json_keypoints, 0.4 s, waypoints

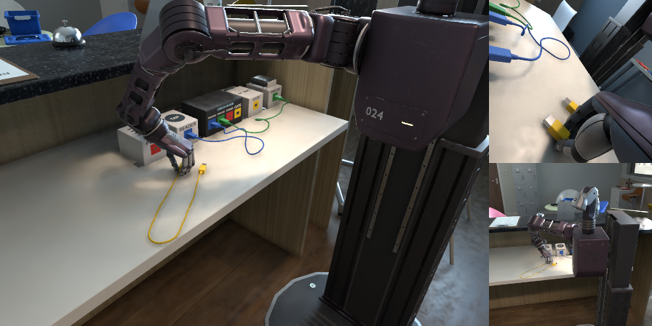R 276 -441 764, -6 -7 -100, -72 69 0, 8, tips 13 26 105, 17 50 105, 4 44 106, -10 41 103, -24 42 92. Base. Camera 741 229 1257, -62 -59 -51, -71 71 4
{"arm": {"points": [283.8, -432.6, 883.0, 286.3, -450.4, 763.6, 265.8, -430.9, 763.6], "thumb": [13.5, 26.3, 104.8], "index": [16.7, 50.3, 105.4], "middle": [4.0, 44.0, 105.5], "ring": [-10.5, 40.7, 102.6], "little": [-23.6, 41.7, 91.8]}, "base": [0.0, 0.0, 0.000]}

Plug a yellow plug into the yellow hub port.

{"arm": {"points": [251.2, -404.7, 935.3, 250.9, -418.5, 815.6, 237.5, -403.6, 815.6], "thumb": [15.0, 49.3, 96.1], "index": [16.5, 37.2, 100.6], "middle": [4.2, 36.9, 102.4], "ring": [-10.4, 40.0, 102.4], "little": [-23.5, 41.7, 91.8]}, "base": [0.0, 0.1, 0.000]}
